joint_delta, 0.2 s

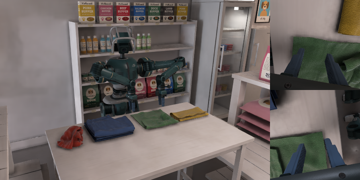R joints 111 22 -119 124 -92 63 9, 347 -58 961, 13 1 -99, -99 0 -13, 40. L joints 110 49 -118 125 -95 70 -22, 395 185 978, 15 0 -99, 98 -11 15, 44. Torso joints 432. Base. Camera 1919 -830 1723, -84 43 -33, 45 89 1

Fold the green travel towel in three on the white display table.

L493511496534482501562496 B500500500
